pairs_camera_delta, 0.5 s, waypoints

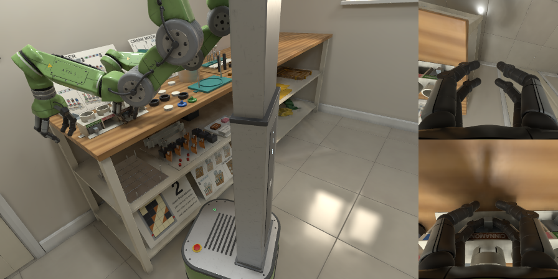R -370 -101 1089, 3 82 57, -66 45 -61, 27, tips 18 -22 147, 18 21 147, -18 13 145, -18 -13 145. L -514 -19 824, -9 78 62, -52 50 -69, 29, tips 18 22 147, 18 -23 147, -18 -21 146, -18 21 146. Base. Camera 1333, -9 -84 -53

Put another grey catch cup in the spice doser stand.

R: position x=+28 y=+11 z=-25 rotation rx=-0.7 ry=-0.5 rz=-1.0 grip=+1 index index_x=+0 index_y=+1 index_z=+1 middle middle_x=+0 middle_y=-15 middle_z=-6 ring ring_x=+0 ring_y=+15 ring_z=-6 | L: position x=-3 y=+1 z=+3 rotation rx=-0.1 ry=+0.1 rz=-0.2 grip=-1 thumb thumb_x=+1 thumb_y=+0 thumb_z=+0 index index_x=+0 index_y=+0 index_z=+0 middle middle_x=+0 middle_y=+0 middle_z=+0 ring ring_x=+0 ring_y=+1 ring_z=+0 | base forward=+1 left=+0 turn_left=-0.1
